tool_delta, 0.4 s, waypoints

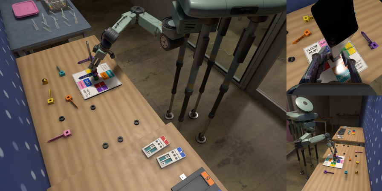R -314 800 945, -57 82 -1, -2 0 100, 45. Base. Camera 944, 0 76 65, 100 0 0

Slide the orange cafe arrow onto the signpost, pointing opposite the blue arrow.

R491500479500501500500 B500500500
